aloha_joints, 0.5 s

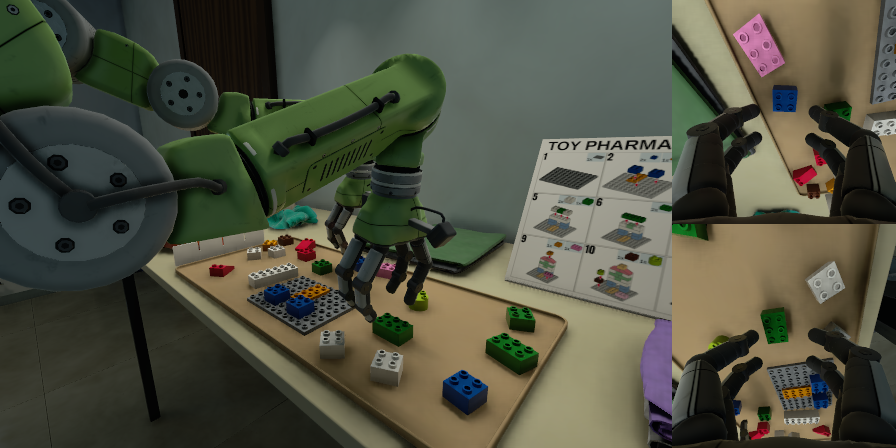R joints 3 -9 21 97 135 140 -47, 433 -182 823, 2 14 -99, -99 12 0, 54, tips 18 -35 146, 18 35 146, -18 35 147, -18 -35 147. L joints -21 29 24 36 27 -110 42, 596 36 817, 4 13 -99, -97 25 0, 54, tips 18 35 147, 18 -35 146, -18 -34 147, -18 35 146. Torso joints 742. Base. Camera 118 -455 1031, 63 74 -24, 75 -66 -3
[-0.368, 0.499, 0.425, 0.635, 0.478, -1.912, 0.728, 0.43, 0.018, 0.035, 0.147, 0.018, -0.035, 0.146, -0.018, -0.034, 0.147, -0.018, 0.035, 0.146, 0.056, -0.150, 0.372, 1.689, 2.356, 2.436, -0.820, 0.43, 0.018, -0.035, 0.146, 0.018, 0.035, 0.146, -0.018, 0.035, 0.147, -0.018, -0.035, 0.147, 0.742, 0.000, 0.000, 0.000]

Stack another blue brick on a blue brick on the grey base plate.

[-0.368, 0.499, 0.425, 0.635, 0.478, -1.912, 0.729, 0.43, 0.018, 0.035, 0.147, 0.018, -0.035, 0.146, -0.018, -0.035, 0.146, -0.018, 0.035, 0.146, 0.142, -0.160, 0.478, 1.570, 2.273, 2.526, -1.370, 0.43, 0.018, -0.035, 0.146, 0.018, 0.035, 0.146, -0.018, 0.034, 0.146, -0.018, -0.035, 0.147, 0.742, 0.000, 0.000, 0.000]
